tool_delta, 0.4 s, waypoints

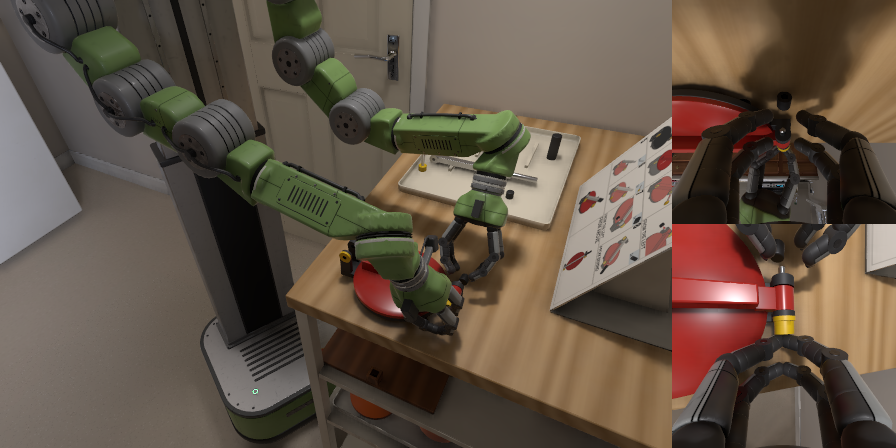R 138 640 490, 41 90 12, 83 -31 -47, 0, tips 19 -6 145, 18 3 145, -18 3 144, -18 -6 144. L 198 624 592, -28 82 -50, 86 -1 -51, 25, tips 18 21 146, 18 -20 146, -18 -20 146, -18 20 146. Base. Camera 671, -5 64 77, 100 7 0

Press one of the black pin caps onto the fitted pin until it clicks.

R500500500t500516492i500475486m500477487r500524488 L511504480510557530502t500501500i500498500m500498501r500501500 B500500500
